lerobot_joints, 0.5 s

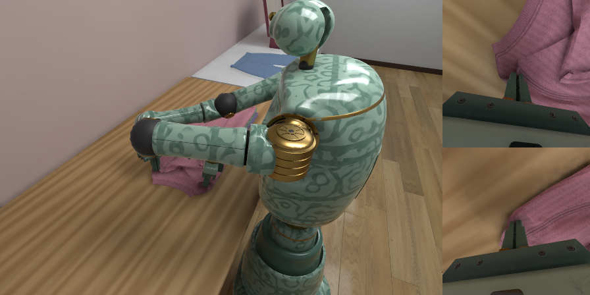R joints 70 -18 -49 33 70 -108 96, 565 53 22, 0 1 -100, -35 -94 -1, 2. L joints 99 12 -123 122 86 -84 159, 347 58 23, 20 7 -98, 29 -96 -1, 3. Torso joints 302. Base. Camera 57 703 725, 27 -75 -61, -94 -35 2
{"right_j1.pos": 69.7, "right_j2.pos": -18.0, "right_j3.pos": -49.3, "right_j4.pos": 33.2, "right_j5.pos": 69.6, "right_j6.pos": -108.4, "right_j7.pos": 96.3, "right_grip.pos": 2, "left_j1.pos": 99.1, "left_j2.pos": 12.4, "left_j3.pos": -122.8, "left_j4.pos": 122.5, "left_j5.pos": 86.4, "left_j6.pos": -84.4, "left_j7.pos": 159.4, "left_grip.pos": 3, "t1.pos": 302.3, "forward.pos": 0.0, "left.pos": 0.0, "turn_left.pos": 0.0}

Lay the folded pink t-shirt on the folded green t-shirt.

{"right_j1.pos": 71.7, "right_j2.pos": -20.4, "right_j3.pos": -49.5, "right_j4.pos": 27.6, "right_j5.pos": 68.7, "right_j6.pos": -105.0, "right_j7.pos": 94.1, "right_grip.pos": 23, "left_j1.pos": 99.2, "left_j2.pos": 13.5, "left_j3.pos": -123.3, "left_j4.pos": 123.6, "left_j5.pos": 85.7, "left_j6.pos": -84.3, "left_j7.pos": 159.5, "left_grip.pos": 24, "t1.pos": 302.2, "forward.pos": 0.0, "left.pos": 0.1, "turn_left.pos": 0.0}
